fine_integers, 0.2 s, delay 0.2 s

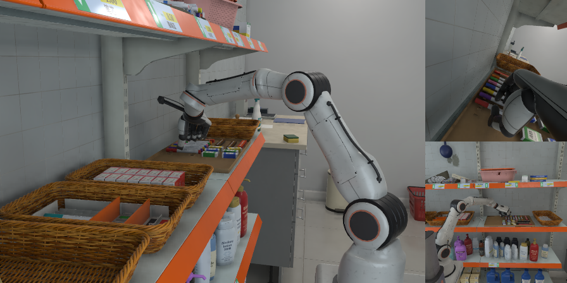R 691 -494 28, 30 -19 -93, 2 -98 21, 2, tips 24 49 155, 25 84 157, 9 61 105, -14 57 94, -30 56 84. Base. Camera 227 1009 357, 22 -96 -19, -97 -23 1
69133,-49386,2844,29042,788,4461,209,2445,4934,15468,2548,8420,15670,926,6125,10499,-1416,5706,9394,-3019,5558,8431,0,0,0

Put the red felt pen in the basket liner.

68971,-49401,2268,29045,787,4454,190,2438,4947,15469,2468,8442,15705,920,6140,10527,-1424,5709,9390,-3050,5550,8455,-3,-1,0
